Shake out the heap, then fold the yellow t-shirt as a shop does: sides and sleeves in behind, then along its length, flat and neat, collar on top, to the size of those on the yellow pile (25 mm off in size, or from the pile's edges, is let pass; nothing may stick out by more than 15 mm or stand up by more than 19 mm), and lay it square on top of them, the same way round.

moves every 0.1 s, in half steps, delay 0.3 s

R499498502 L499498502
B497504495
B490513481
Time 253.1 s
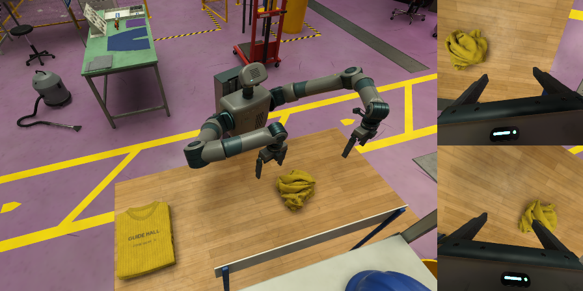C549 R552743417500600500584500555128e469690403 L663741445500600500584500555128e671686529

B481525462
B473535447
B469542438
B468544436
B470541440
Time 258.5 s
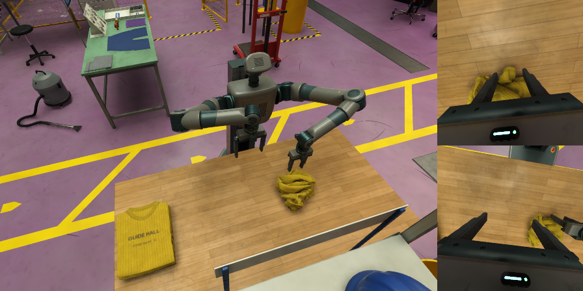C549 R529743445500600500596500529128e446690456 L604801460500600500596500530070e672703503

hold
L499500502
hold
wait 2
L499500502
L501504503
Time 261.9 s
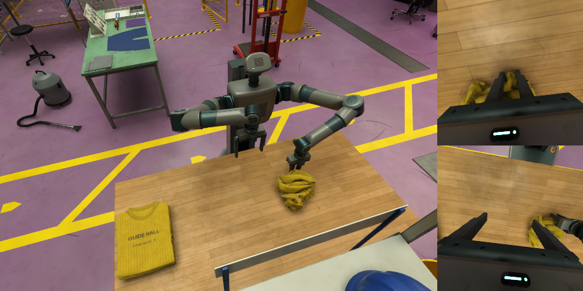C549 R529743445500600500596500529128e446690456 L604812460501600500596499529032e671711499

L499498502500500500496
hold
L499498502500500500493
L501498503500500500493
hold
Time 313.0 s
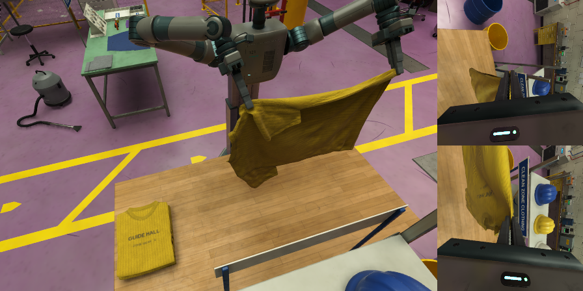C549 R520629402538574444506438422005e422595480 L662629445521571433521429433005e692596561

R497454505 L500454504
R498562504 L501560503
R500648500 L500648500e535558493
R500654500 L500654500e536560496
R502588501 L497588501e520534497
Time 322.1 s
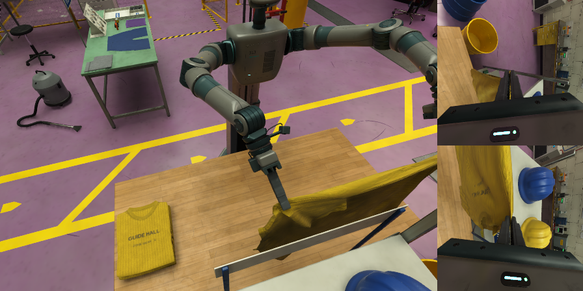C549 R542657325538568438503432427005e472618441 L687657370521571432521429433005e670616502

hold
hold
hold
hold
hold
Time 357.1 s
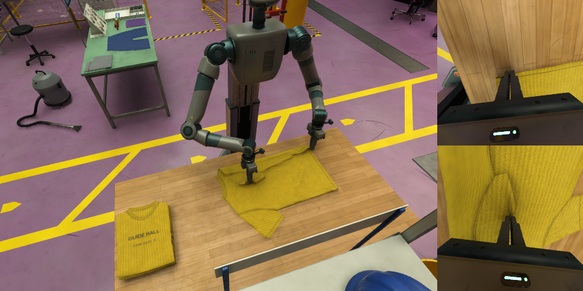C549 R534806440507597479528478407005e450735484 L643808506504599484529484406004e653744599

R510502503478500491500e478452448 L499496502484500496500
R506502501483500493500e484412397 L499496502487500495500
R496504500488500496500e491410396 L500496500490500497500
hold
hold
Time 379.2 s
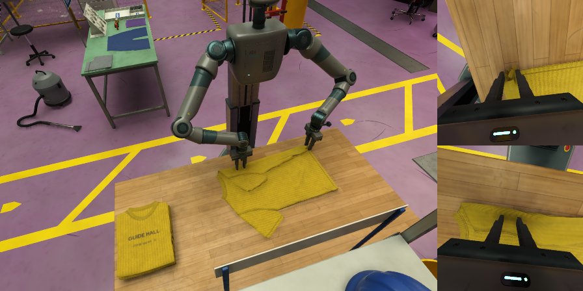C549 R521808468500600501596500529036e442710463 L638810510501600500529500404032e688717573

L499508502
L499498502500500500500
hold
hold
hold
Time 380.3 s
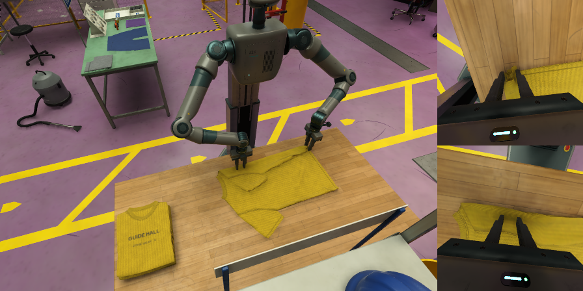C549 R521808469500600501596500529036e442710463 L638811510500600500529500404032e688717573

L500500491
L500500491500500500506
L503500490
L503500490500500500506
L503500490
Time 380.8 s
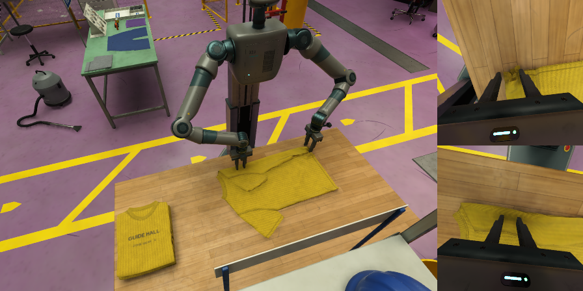C549 R521808469500600500596500529036e442710463 L638811509500600500529500404057e688717573

L500500491500500500506
L500500491
L501500489500500500506
L501500489
L501500489500500500506
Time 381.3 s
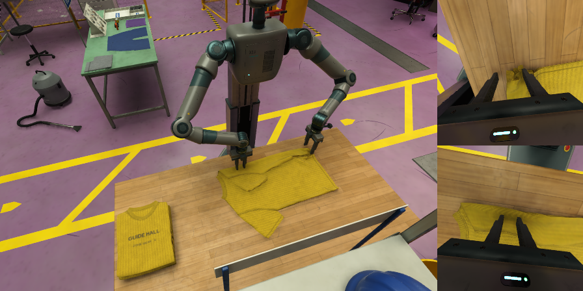C549 R521808469500600500596500529036e442710463 L639811507500600500529500404068e688718572

L500500491
L500500491500500500506
L500500491
L502500492
L501500494
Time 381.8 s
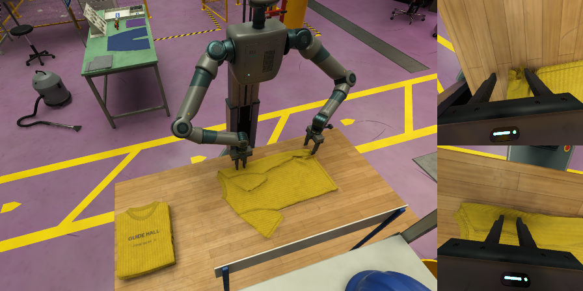C549 R521808469500600500596500529036e442710463 L639811505500600500529500404086e687718570

hold
hold
hold
L501500503500500500493
L499500506500500500485
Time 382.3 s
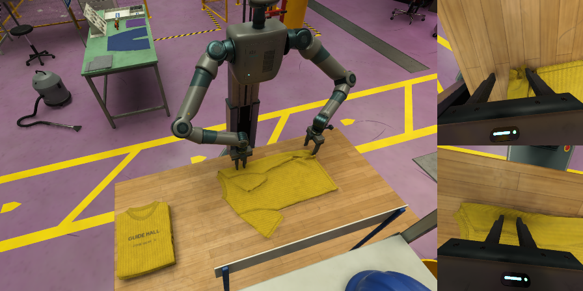C549 R521808469500600500596500529036e442710463 L639811504500600500529500404086e687718570

L497500510
L497500514500500500492
L496500516
L496500516500500500492
L494500515
L494500515502500501492
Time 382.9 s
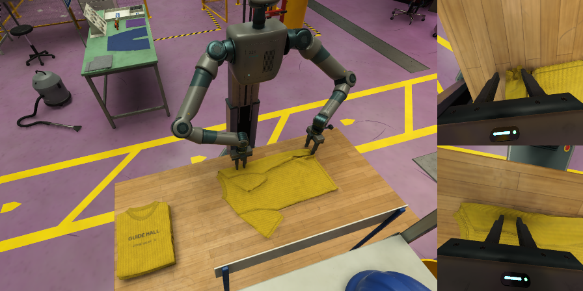C549 R521809468500600501596500529036e442710463 L639811505500600500529500404063e687718570

L495500513
L495500513502500501492
L497500514
L496500516500500500490
L496500516500500500490
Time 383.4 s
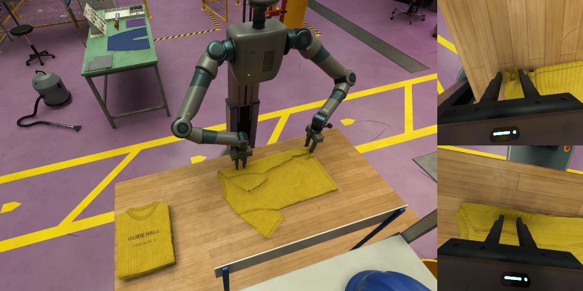C549 R521808469500600501596500529036e442710463 L639811507500600500529500404047e688718572

L496500516
hold
hold
hold
L499500502501500498503
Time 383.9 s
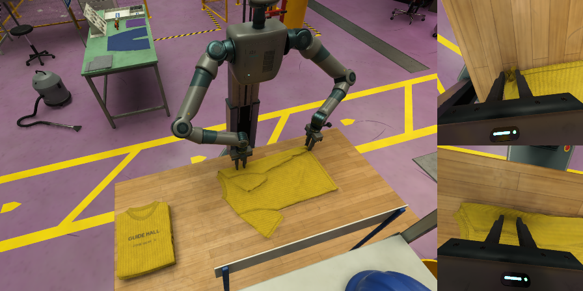C549 R521808469500600501596500529036e442710463 L638811510500600500529500404030e688717574

hold
hold
L499500502500498500497
hold
L499500502
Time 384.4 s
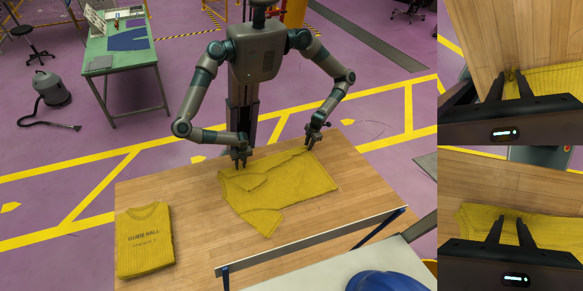C549 R521808469500600500596500529036e442710463 L638811510500600500529500404033e688717574

L499500502500500500500
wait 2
L500494500500500500506
L502490501
L507486499
L514486498500500500496
L521488499
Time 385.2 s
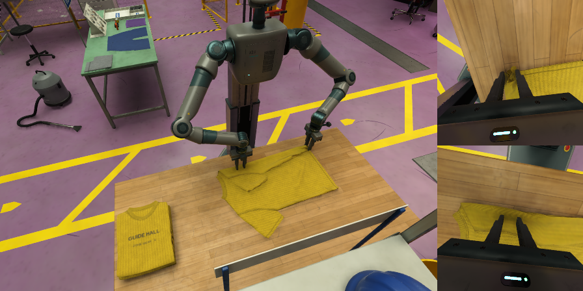C549 R521808469500600501596500529036e442710463 L638811510500600500529500404031e688717574

L524492501500500500495
L528496503
L528498503
L522506500
L513514498e500498491
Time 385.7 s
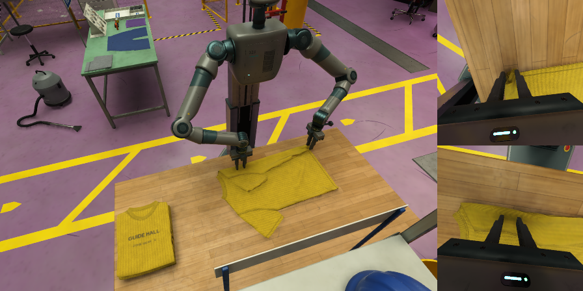C549 R521808468500600501596500529036e442710463 L641809510500600500529500404027e690715575

L505520496
L499518497
L498512499
hold
hold
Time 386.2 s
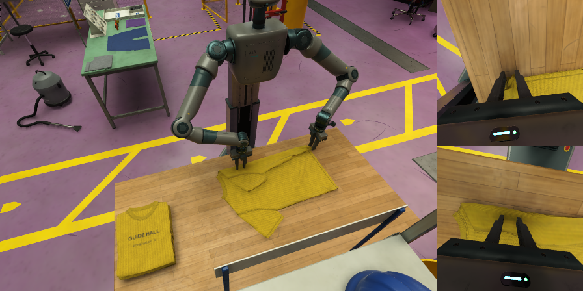C549 R521808469500600500596500529036e442710463 L645810510500600500529500404027e691714575

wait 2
R500500500
R500502500
R500506500
R499508502
R499508502
R499508502
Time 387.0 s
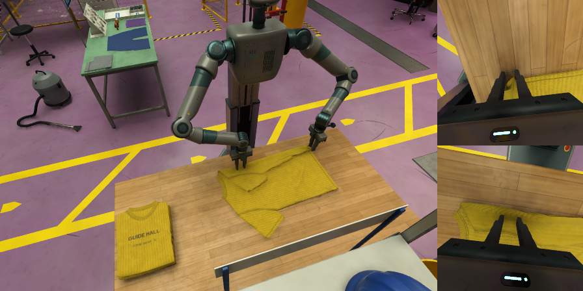C549 R521809468500600501596500529036e442710463 L645812509500600500529500404027e690714575

R497508501
R497508501
R499508502
R500508500
R500508500
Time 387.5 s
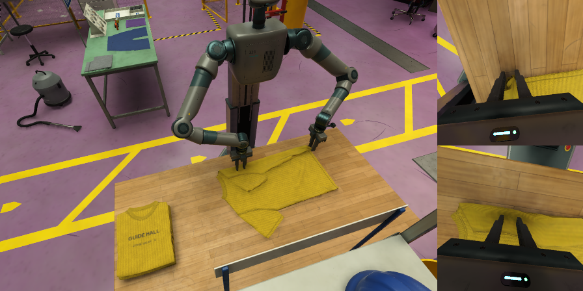C549 R521810468500600501596500529036e443710463 L645812509500600500529500404027e690714575

R499498502 L499498502
R499498502
hold
hold
hold
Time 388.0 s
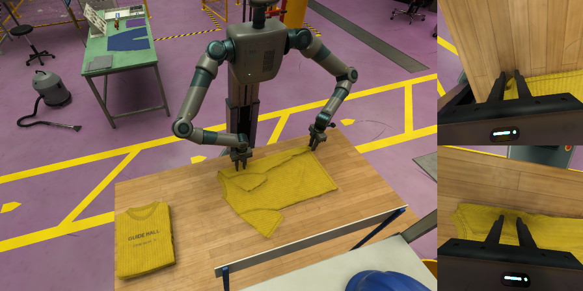C549 R521811468500600501596500529036e443711463 L645812510500600500529500404027e690714575

hold
R500500500499500502494 L500500500500500500505
hold
R500500500500500500490 L500500496500500500505
R497500501500500500492 L501500494
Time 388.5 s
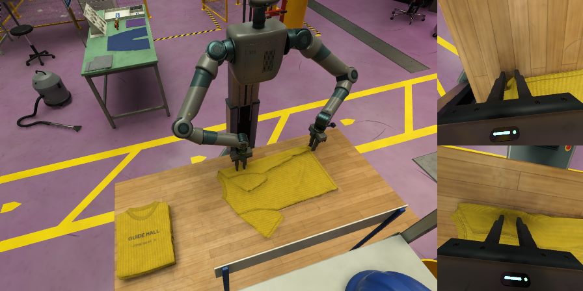C549 R521811468500600501596500529036e443711463 L645812510500600500529500404028e690714575

R497500501498500499490 L501498494500500500505
L501498494
R499500502500500500494 L501498494500500500505
L501498494
R499500502500500500495 L501498494500500500505
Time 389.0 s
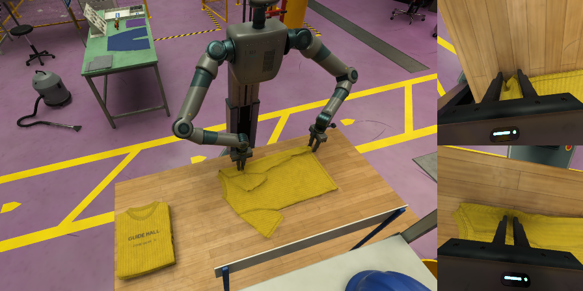C549 R521811468500600500596500529016e443711463 L645812509500600500529500404042e690714574

R499500502500500500495 L501498494
L501500494500500500505
L501500494
L501498494
hold
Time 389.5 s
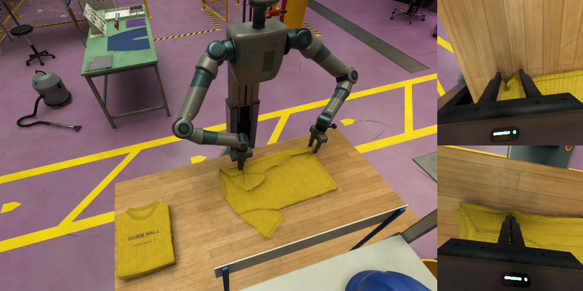C549 R521811468500600500596500529003e443711463 L645812507500600500529500404057e690715573

L501498498
hold
R497498501
hold
hold
R498496504
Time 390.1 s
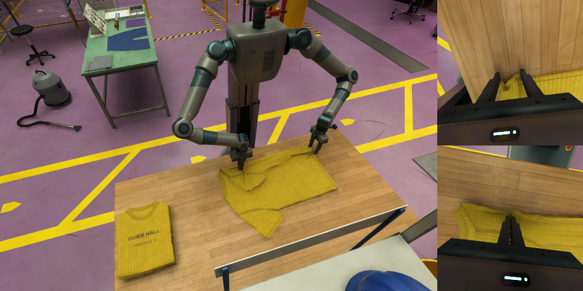C549 R521811468500600500596500529003e443711463 L646812506500600500529500404057e690715572

R498492504
R496486507
R497482510498500499500
R493486517
R493490521
R491496527
R492498528
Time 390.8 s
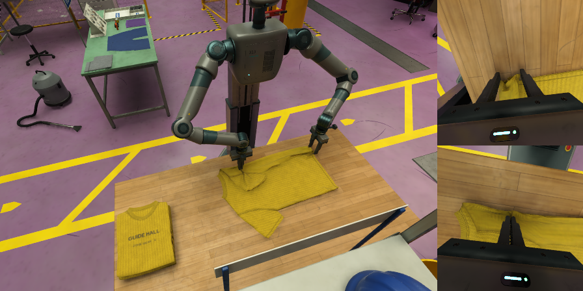C549 R521810469500600500596500529003e443710463 L646812506500600500529500404057e690715572

R490498528
R491500527
R490500528
R492502528
R492504523
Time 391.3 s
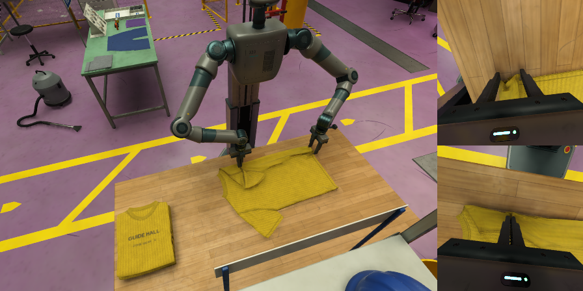C549 R520809473500600499596500529003e441711464 L646812506500600500529500404057e690715573

R493504517
R496504512
hold
hold
R499500502
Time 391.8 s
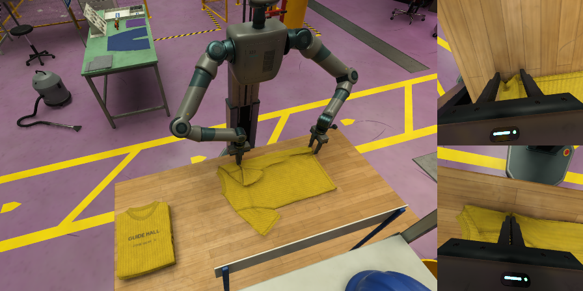C549 R518809477500600499596500529003e440712466 L646812506500600500529500404057e690715572

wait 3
R499500502
R499502502
R499504502
R499506502
R499508502
R499508502
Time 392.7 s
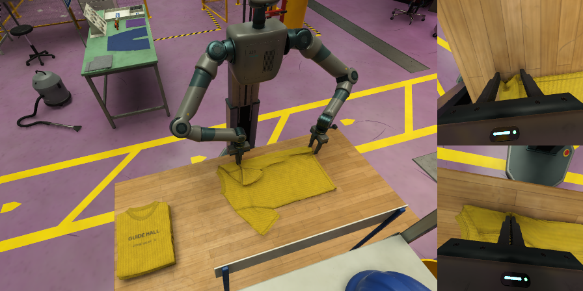C549 R518810478500600500596500529003e440712467 L646812506500600500529500404057e690715572

R499508502
R499508502
R499508502502500501500
R499498502500500500500
hold
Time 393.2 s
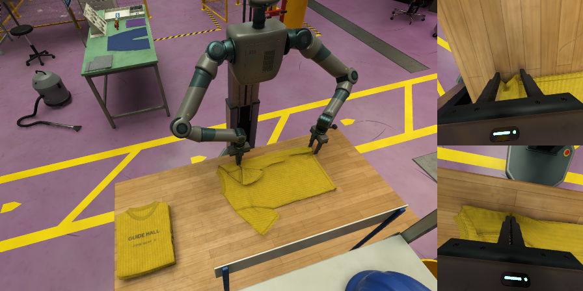C549 R518811478500600500596500529003e440713467 L646812506500600500529500404057e690715572

hold
hold
hold
hold
R497500501500500500511
hold
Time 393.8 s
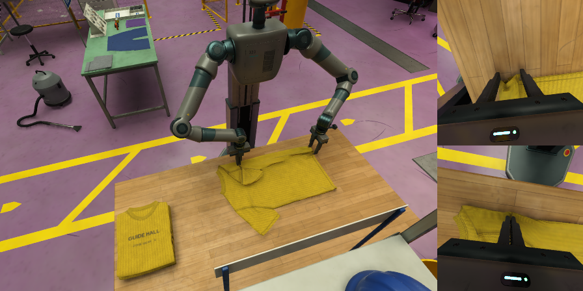C549 R518811478500600500596500529003e440713467 L646812506500600500529500404057e690715572

hold
hold
R499500502500500500508
hold
R499500502500500500508
hold
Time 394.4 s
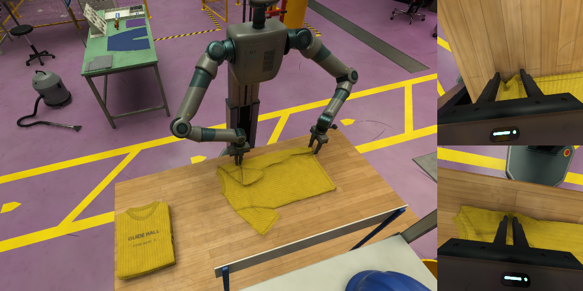C549 R518811478500600500596500529014e440713467 L646812506500600500529500404057e690715572

R499500502500500500509
hold
hold
hold
hold
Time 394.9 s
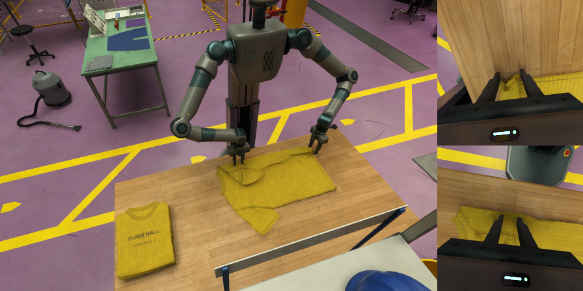C549 R518811478500600500596500529038e440713467 L646812506500600500529500404057e690715572

R500486500 L499484502500500500493
R500468500500500500503 L499468502
R499444497 L502446501500500500492
R500426496500500500497 L502430501500500500490
R507422479 L501434498
R512428459 L497444492
R519436442 L496458487
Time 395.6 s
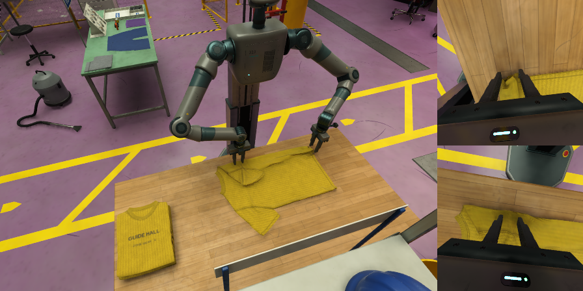C549 R518806478500600500596500529041e439712466 L646807506500600500529500404040e691713573

R522440432 L494464486
R523440431 L494468486
R523440431502500501503 L496468487
R523440431 L495468484
R523440431 L494468486
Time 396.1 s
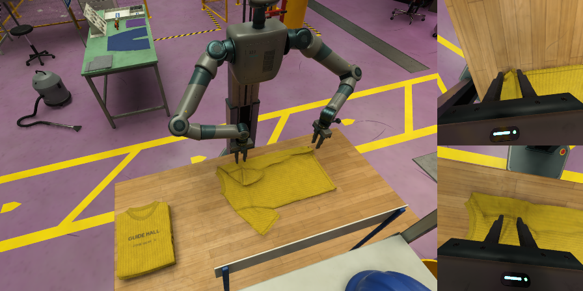C549 R521793469500600500596500529038e440704461 L646797504500600500529500404040e693710572

R524440429 L495468484
R523440431 L495468484
R523442431 L495468484
R522442432 L494470486
R520450440 L495474488
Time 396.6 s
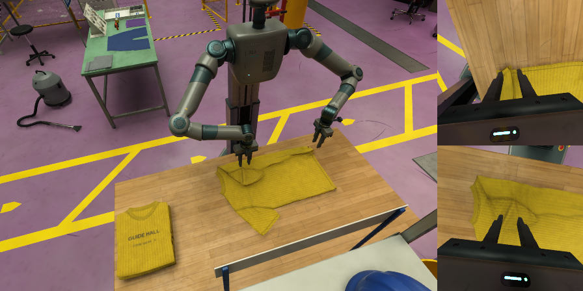C549 R526782455500600501596500529041e443697455 L645792501500600500529500404040e694709569

R516460452 L496478491
R509474471
R503486486
L497496501
hold
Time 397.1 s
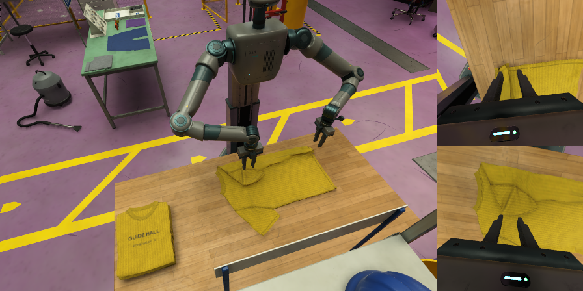C549 R530772443500600501596500529041e447690450 L644787498500600500529500404040e694708567

hold
hold
L500510504498500499486e499500497
R499498502 L501522507e497502501
L504542513
L505556516
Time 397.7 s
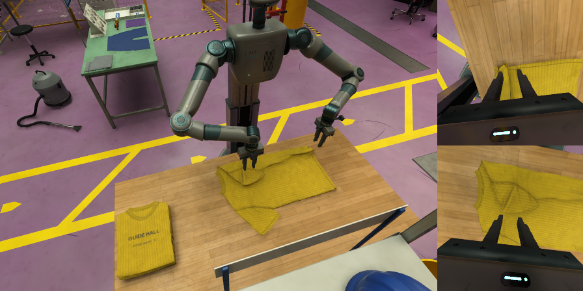C549 R530771442500600501596500529041e447689449 L644786498500600500529500404040e694708566

L508566520501498498500
L506570519
L504574518
L502572514
L502564510
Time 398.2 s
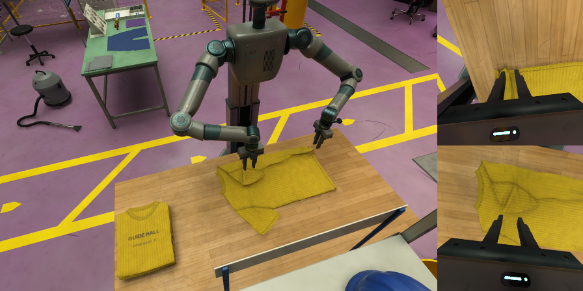C549 R531771442500600501596500529041e447689449 L645795500500600500529500404026e693710568

L501550507
L498532504
hold
hold
hold
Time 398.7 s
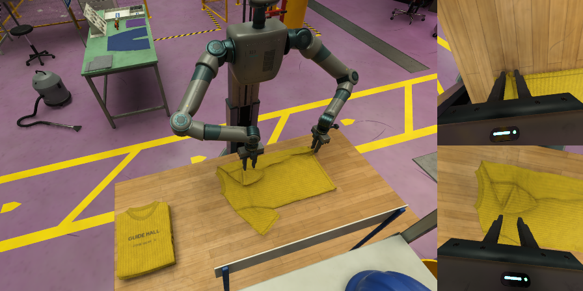C549 R531771442500600501596500529041e447689449 L646808502500600501530500405026e690715570

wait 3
L499502502
L499504502
L499508502
L499508502
L499510502499502502500
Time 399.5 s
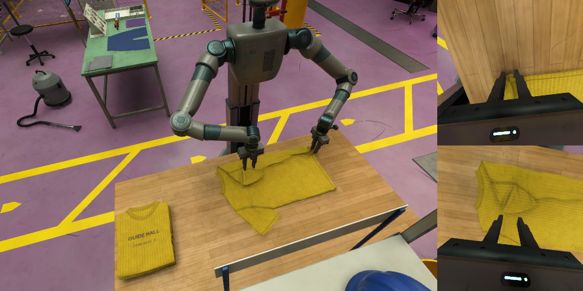C549 R531771442500600501596500529041e447689449 L646810502500600500530500405026e689716570

L499510502
L499510502
L499498502
hold
hold
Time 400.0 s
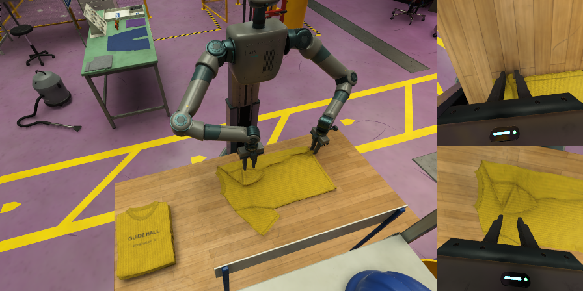C549 R530771442500600501596500529041e447689449 L646811502500600500529500404026e689716570

hold
hold
hold
L501500503509498500500
L501502503519498503500
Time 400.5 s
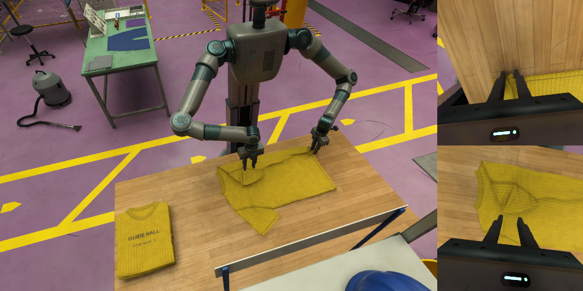C549 R531771442500600501596500529041e447689449 L646811502499600500529500404026e689716570

L500504500529498506500
L498502499531500509496
L498500504523500508500
L497498505513500505496
hold
L498498508503500499495
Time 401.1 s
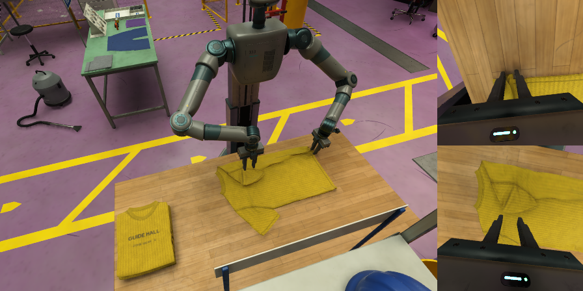C549 R530771442500600501596500529041e447689449 L646812502497599512530512405022e687718565

L497498510
L496498507500500500496
L496498507
L498498508498500499497
L497498510
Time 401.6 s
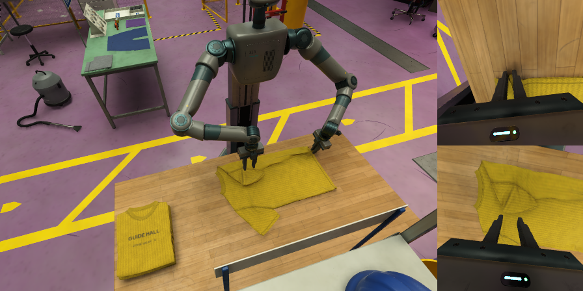C549 R530771442500600501596500529041e447689449 L646812503495598518529519406014e686718562

L497498510500500500497
hold
hold
L499498502500500500504
L499498502
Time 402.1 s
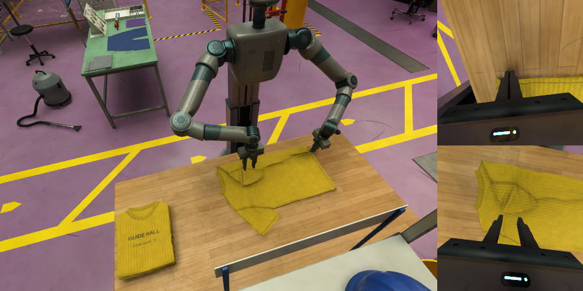C549 R530771442500600501596500529041e447689449 L645811504495598518529518406003e687718563

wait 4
L498492499495500497500
L498482499488500496500
L497468496479502493500
L496456495472502492500
L493448496469502491500
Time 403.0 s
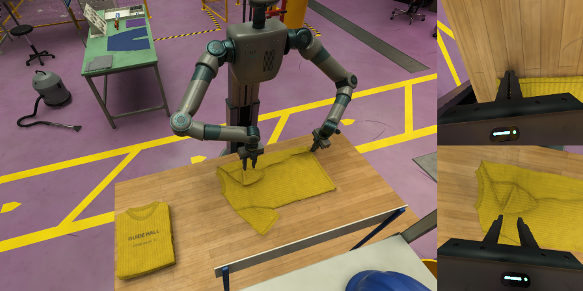C549 R530771442500600501596500529041e447689449 L645811504495598518529518406003e687718564

L491446500469500491500
L487448507472500492500
L486448511474500493500
L486448513476500494500
L485448515476500494500e516474535
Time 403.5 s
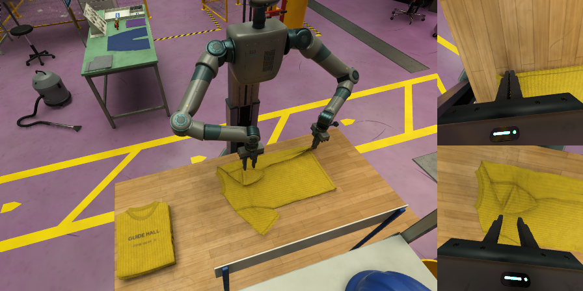C549 R530771442500600501596500529041e447689449 L645804504501600501529501404003e690714571

L487448516476500494500
L485448517475500492500
L485452519475500492500
L484456523475500492500
L486462522477500492500e497500548
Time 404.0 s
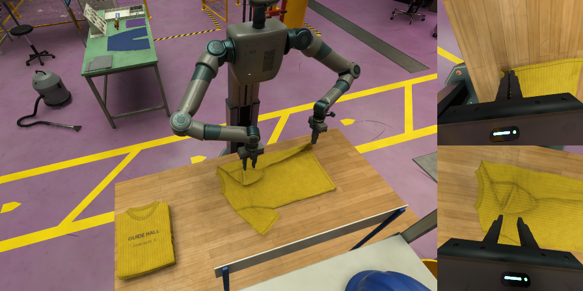C549 R531771442500600501596500529041e447689449 L642794506505599484529484406003e693709579

L485470517480500494500e488514550
L485478512484502496500e466540566
L490484511488500496500e450554578
L497490510e454548566
hold
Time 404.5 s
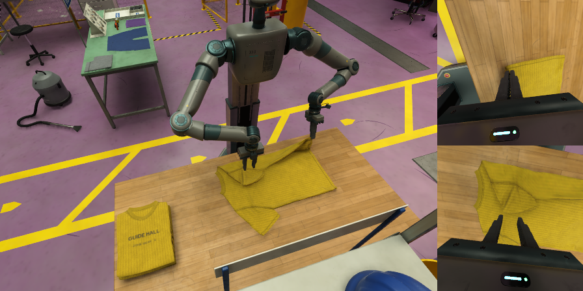C549 R531771442500600501596500529041e447689449 L639786509510595469528468410003e694707587

hold
hold
hold
hold
hold
